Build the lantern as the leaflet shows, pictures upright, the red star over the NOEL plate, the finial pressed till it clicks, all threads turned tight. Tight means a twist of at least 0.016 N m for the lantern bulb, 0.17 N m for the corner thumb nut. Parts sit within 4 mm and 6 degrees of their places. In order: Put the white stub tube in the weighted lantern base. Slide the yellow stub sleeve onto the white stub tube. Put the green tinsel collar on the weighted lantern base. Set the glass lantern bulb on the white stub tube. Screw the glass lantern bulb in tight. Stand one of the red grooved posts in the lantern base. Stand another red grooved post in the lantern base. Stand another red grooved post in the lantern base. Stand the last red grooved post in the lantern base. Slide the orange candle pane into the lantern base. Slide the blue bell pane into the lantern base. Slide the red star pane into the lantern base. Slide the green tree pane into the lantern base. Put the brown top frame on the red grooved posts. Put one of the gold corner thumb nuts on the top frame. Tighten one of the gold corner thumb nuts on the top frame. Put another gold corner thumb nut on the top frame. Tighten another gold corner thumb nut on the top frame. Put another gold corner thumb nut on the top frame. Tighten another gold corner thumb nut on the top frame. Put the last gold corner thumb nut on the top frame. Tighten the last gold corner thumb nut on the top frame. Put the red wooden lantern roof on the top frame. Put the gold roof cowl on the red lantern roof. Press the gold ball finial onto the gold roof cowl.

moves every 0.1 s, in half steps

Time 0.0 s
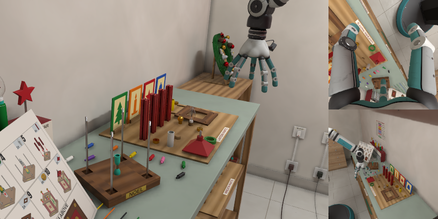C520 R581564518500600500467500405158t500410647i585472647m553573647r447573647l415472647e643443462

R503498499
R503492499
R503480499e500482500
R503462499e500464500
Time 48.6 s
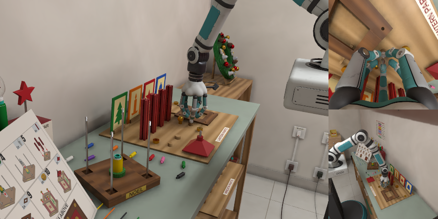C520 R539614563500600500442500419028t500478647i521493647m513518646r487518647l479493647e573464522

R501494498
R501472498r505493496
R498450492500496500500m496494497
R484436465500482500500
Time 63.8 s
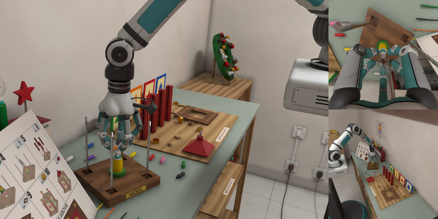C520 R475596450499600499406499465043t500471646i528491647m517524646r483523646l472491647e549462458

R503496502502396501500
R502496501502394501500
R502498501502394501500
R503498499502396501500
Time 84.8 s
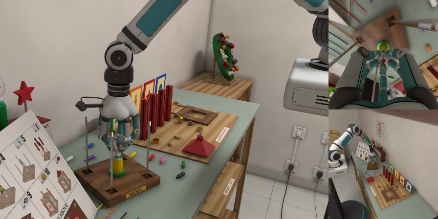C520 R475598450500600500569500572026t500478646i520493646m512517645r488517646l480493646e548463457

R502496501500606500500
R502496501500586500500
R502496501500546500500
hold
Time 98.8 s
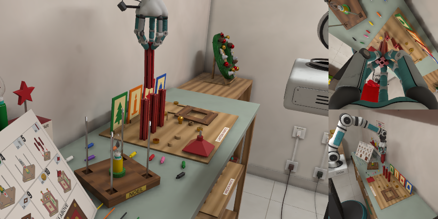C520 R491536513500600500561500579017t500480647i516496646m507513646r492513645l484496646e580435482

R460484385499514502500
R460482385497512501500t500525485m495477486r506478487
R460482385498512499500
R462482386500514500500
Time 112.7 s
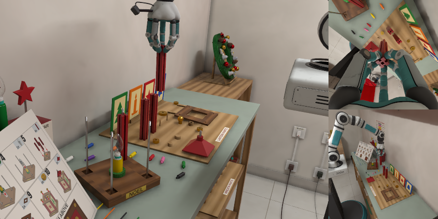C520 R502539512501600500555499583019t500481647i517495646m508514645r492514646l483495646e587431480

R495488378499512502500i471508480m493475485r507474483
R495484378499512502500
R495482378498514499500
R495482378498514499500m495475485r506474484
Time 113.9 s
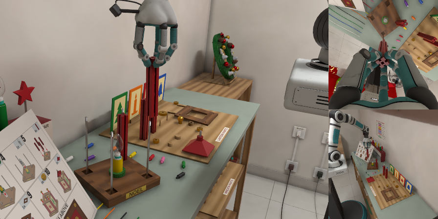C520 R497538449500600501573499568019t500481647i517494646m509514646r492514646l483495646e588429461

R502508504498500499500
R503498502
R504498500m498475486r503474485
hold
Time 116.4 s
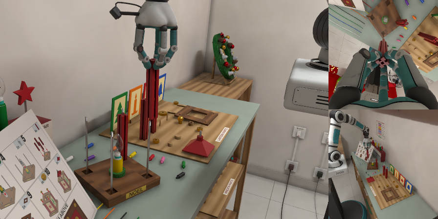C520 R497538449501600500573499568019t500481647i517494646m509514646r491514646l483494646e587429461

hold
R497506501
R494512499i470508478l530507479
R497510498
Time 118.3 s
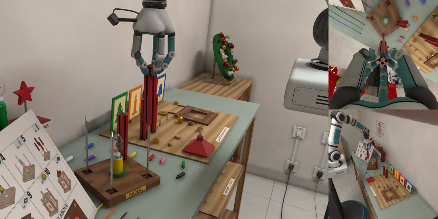C520 R496542449501600500573499568019t500481647i517494646m509514646r491514646l483494646e585431460

R490506508496500495500i470507478m500477488r500476487l529506479
R493512508
R501514503
R504508500
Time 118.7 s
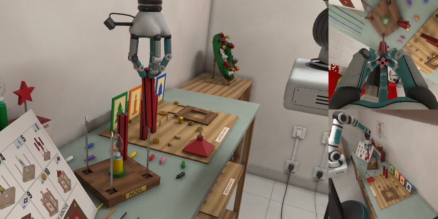C520 R494545449503600498573499568019t500481647i517494646m509514646r491514646l483494646e581432461

hold
R502498501
hold
R503500502
R513504501499500506500
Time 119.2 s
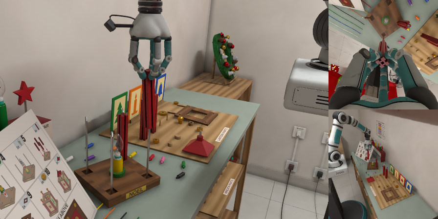C520 R495545449503600498573499568019t500481647i517494646m509514646r491514646l483494646e581432461

R522512502499500509500
R521526501499500509500
R512544500t500526483i470507479m501478489r500477488
R503564499
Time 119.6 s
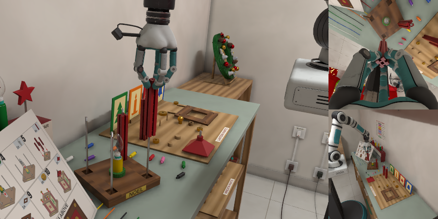C520 R497553449498600498573503568019t500481647i517494646m509514646r491514646l483494646e583432461

R502576501
R502580501
R503578502
R503578502
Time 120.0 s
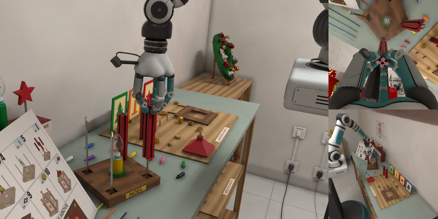C520 R497568449498600498573503568019t500481647i517494646m509514646r491514646l483494646e573437459

R503576502
R503562502
R503546502
R504530500
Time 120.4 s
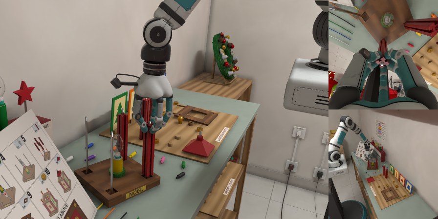C520 R497584449498600498573503568019t500481647i517494646m509514646r491514646l483494646e565443459

R504522500
R502512501
R502504501
hold
hold
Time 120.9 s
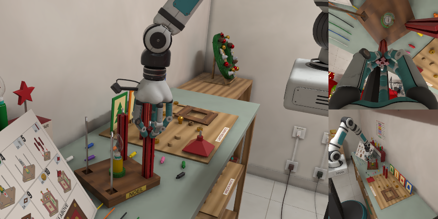C520 R497586449498600498573503568020t500481647i517494647m509515646r491515646l483494646e564445458

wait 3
Rt500514492i483503491m498490495r502489495l516503491
Rt500501500i499500500m500499500r500499500l501500500
Rt500499500i501500500m501500500r499500500l499500500
Rm501500500r499500500
Rt500500499i500500499r499500499l500500499
Rt500500499i500500499m502500499r499500499l500500499
Rt500496499i504498499m504504499r496504499l496499499
R502494501t500492499i509497500m508508500r492508500l491497500
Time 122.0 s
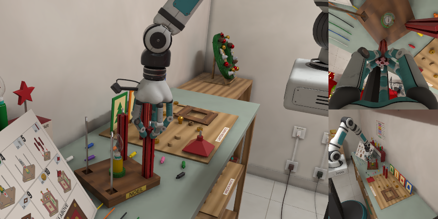C520 R497586449498600498573503568025t500477647i520493646m510516645r490517646l480493646e564445458

R503472502t500488499i512496500m510511501r490510501l488496500
R504446505500498500500t500492500i509498500m507508501r493507501l491497500
R504426524500496500500t500497501m503504501r497504501l495499501
R503422549500494500500i501500500
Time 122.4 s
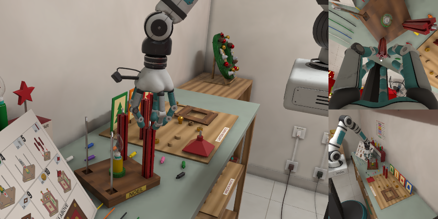C520 R497579450498600498573503569048t500467646i530490646m519526646r481525646l470490646e569440460

R500450584501490498500t500501500
R501486615503486499500
R499506628503484499500
R501510629501484498500
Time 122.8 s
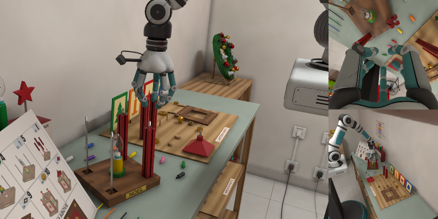C520 R497571473499600498565502576048t500468646i530490646m519526647r481526647l469490647e572438469

R502508628501484498500
R502504628502484501500
R502502628502484501500
R502502628503484499500
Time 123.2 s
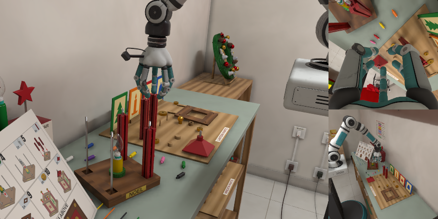C520 R498572500499600498556502583048t500468646i530490646m519526647r481526647l469490647e570441481

R501504629503484499500
R500504627503484499500
R503500623502484501500
R502500613502486501500
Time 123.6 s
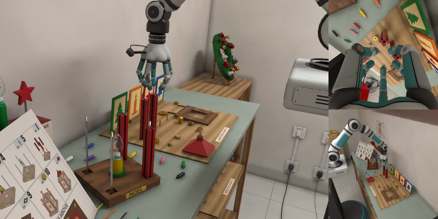C520 R498573528500600499545501589048t500468646i530490646m519526647r481526647l469490647e568446493

R503516577503490499500
R503532537
R503524511
hold
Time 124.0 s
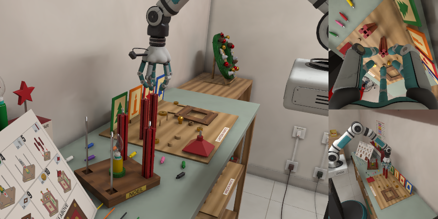C520 R498578539501600499541500591048t500468646i530490646m519526647r481526647l469490647e566451499

hold
hold
hold
hold
R500500500
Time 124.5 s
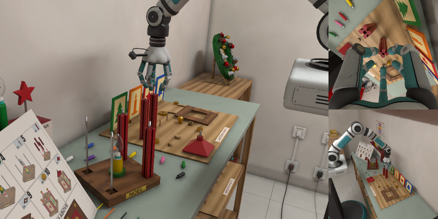C520 R498578538500600500541500591048t500468646i530490646m519526647r481526647l469490647e566451498

hold
R501498498
hold
hold
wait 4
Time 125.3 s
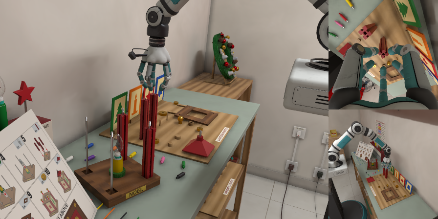C520 R498578538500600500542500591048t500468646i530490646m519526647r481526647l469490647e566451498

R503522502t500501500i499500500m499498499r501498499l503501499
R503544502499498502500t500504498i494502498m496494497r504494497l507502497
R503550502t500501500i499500500m499499500r501499500l502500500
R502540501t500503499i496501499m497496499r503496499l505501499
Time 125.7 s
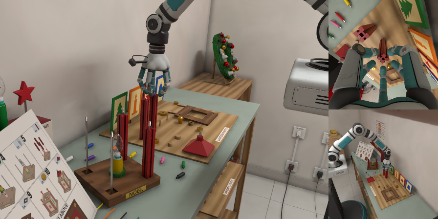C520 R498584538500600499541501591042t500470646i528491645m517523645r483523645l473491645e563455500

R503524499t500498501i502499501m502502501r498502501l497499501
Rt500499501r498502501
Rm502503501
hold
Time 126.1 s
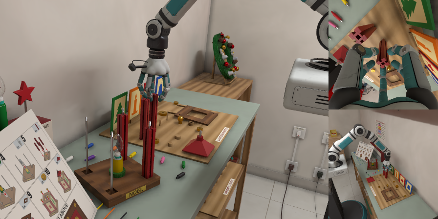C520 R498589538500600499541501591045t500469647i529490646m518524646r482524646l471490646e562456501

Rt500501500i500501500m500500501r501499500l501500500
Rt500505500i496502500m497497500r503496500l505502500
Rt500508500i493503500m495493500r505493500l508503500
Rt500511500i490503500m494491500r506492500l510503500
Rt500511500i489503500m493490500r507491500l511504500
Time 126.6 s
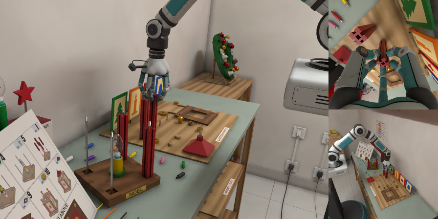C520 R498589538500600499541501591032t500477647i523493646m514520647r486519647l477493647e562456501

Rt500502500i496501500m498496500r502497500l504501500
Rt500506497i492503496m494492495r506492495l508503496
Rt500514491i483506488m489484487r512483487l518506488
R503496499t500521486i474508481m484478480r516477480l526508481
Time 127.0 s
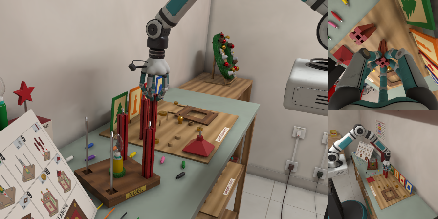C520 R498589538500600499541501591021t500481646i518494646m510515646r490515646l482494646e562456501

R503474499i476507483m487479483r513478483
R504448500m490480486r510479485l524506483
R502416501t500519489i477506485m492480487r509479486l524506484
R501396498
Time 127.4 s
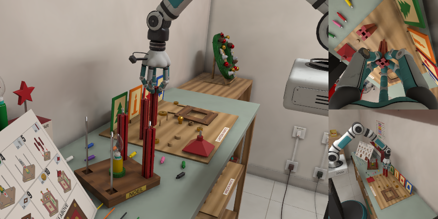C520 R498579538499600499541501591019t500481645i517495644m507515644r493515644l483495645e566451499

R497380489500502500500m493479487r508478486
R493376477
R486376468500504500500
R481382458501506498500t500520488m494479488r506478487
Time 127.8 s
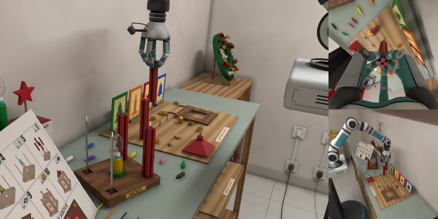C520 R496553534499600500542501591018t500481646i517495645m508514644r493514644l483495645e575441491

R472400441498508499500
R463426422498510499500
R455468405498512499500i476504485m494480488r505478487
R449504392500514500500
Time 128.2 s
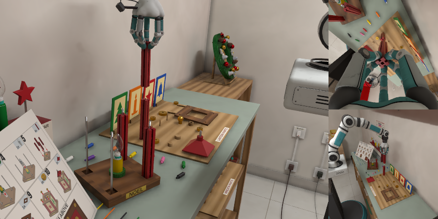C520 R488538518500600500549500587018t500481646i517496644m508514644r493514644l483495645e576437483

R446508388500516500500
R446494388499516502500t500521487i476503484m496480488r504478487l524506483
R447484386499514502500
R447482386497514501500
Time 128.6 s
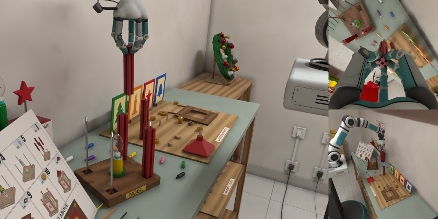C520 R475538494500600500558500581018t500480646i517496644m508514644r492514644l483495645e570440475

R447482386497514501500
R446482388499514502500m497481489r503478487
R446480388500514500500
R448480389500514500500r502478488l525507482
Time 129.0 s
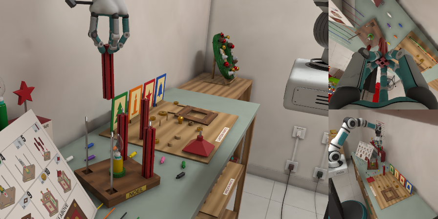C520 R463534469500600500567500575018t500480646i517496644m508514644r492514644l483495645e562446467

R451486396499514502500t500522486m498481490
R457496409499512502500
R476518443497508501500
R494536480i475503484m499481490r501478488
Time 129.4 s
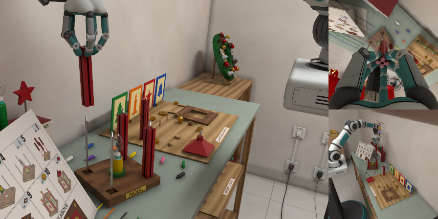C520 R453535450500600500573500569018t500480646i517496644m508513644r492513644l484496644e554455459

R502528501r501479489l524504483
hold
Rm500482491l525504483
hold
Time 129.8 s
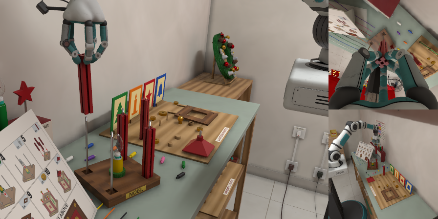C520 R453538450500600499573501568018t500480646i517495645m509513644r492513644l484496644e553456459

Rt500523485i475503483r500479489l525503483
hold
Rm501482492r499479490
R505496503
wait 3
Rm502483492r498480490l526502483
hold
hold
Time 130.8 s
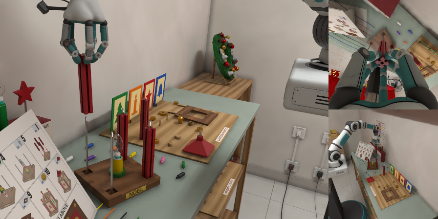C520 R453538451500600499573501568019t500480646i517495644m509513644r491513644l484496644e553455459

R502506501i474502483m502483493r498481491
R498514499
R498512499t500524484m503484493l525501483
R503506499
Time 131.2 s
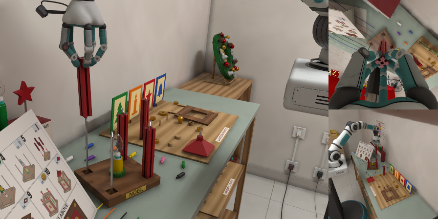C520 R452540450500600499573501568019t500480646i517495645m509513644r491513644l484496644e552457459

R504504500
R504506500
R503506502i474502482l526500483
hold
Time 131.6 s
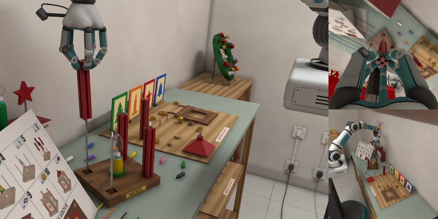C520 R452542450500600499573501568019t500480646i517495644m509513644r491513644l484495644e552457459

Rm503485494r498482492l525499484
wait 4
Rt500525484i473501482m503486494r498483492l525498484
hold
hold
R497500505497500498500
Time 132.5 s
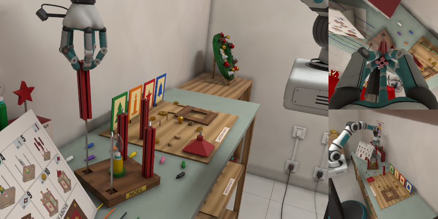C520 R452542450500600499573501568019t500479646i517495644m509513644r491513644l484495644e552457459

R492504509496500495500
R495512509t500525483i473500482m503486495r498484493l525497484
R501516503498500499500
hold
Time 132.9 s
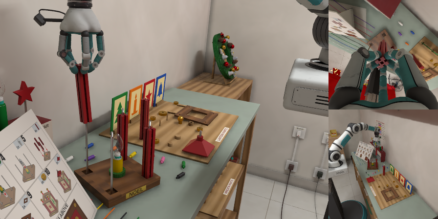C520 R451545451502600497573500568019t500479646i517495644m509513644r491513644l484495644e550460460

hold
R502498501
hold
R504500500
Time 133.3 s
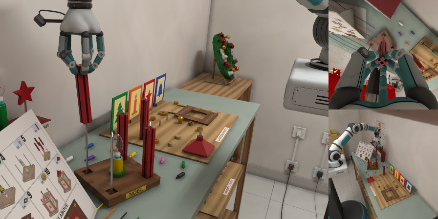C520 R451545451502600497573500568019t500479646i517495644m509513644r491512644l484495644e549461460

R513504501500500507500
R521512501500500512500
R521526501
R512544500
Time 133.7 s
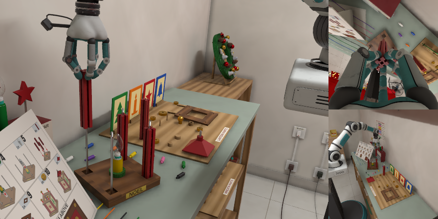C520 R454550451497600497573504568019t500479646i516495644m509513644r491512644l484495644e553456460

R504564500
R502574501
R503578502
R503578502
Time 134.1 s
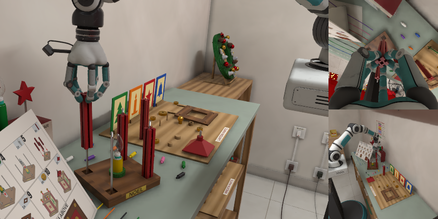C520 R454567451498600497573504568019t500479646i516495644m509513644r491512644l484495644e549461460

R504578500
R503576502
R503562502
R502544501
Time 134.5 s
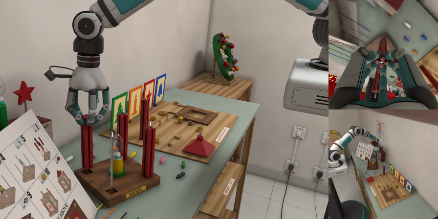C520 R454582451498600497573504568019t500479646i516495644m509513644r491512644l484495644e545468460

R503530499
R504522500
R503512502
hold
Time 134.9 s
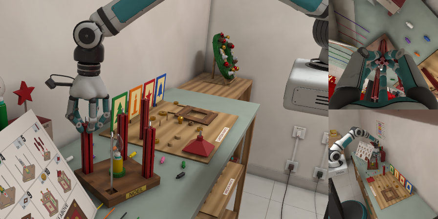C520 R454586451497600497573504568019t500479646i516495644m509513644r491512644l484495644e543471459

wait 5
Rt500514493i486501492m500494498r501494497l513500493
Rt500499500i499500500m500499500r500499500l501500500
Ri501500500m501500500r499500500l499500500
Rm501500500r499500500
Rt500500499i500500499m502501499l500499499
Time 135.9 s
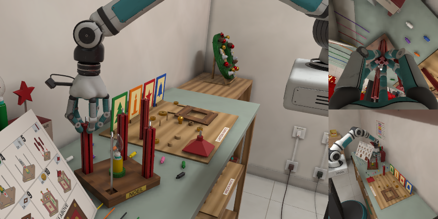C520 R454586451497600497573504568022t500477646i519494645m509514645r491514645l481495645e543471460

Rm502501500r498501500l500499500
Rt500496499i504498500m504504500r496504500l496498500
R503494499t500491500i511496501m508510502r491511501l489496501
R503470499t500490501i512495502m508510502l488495501
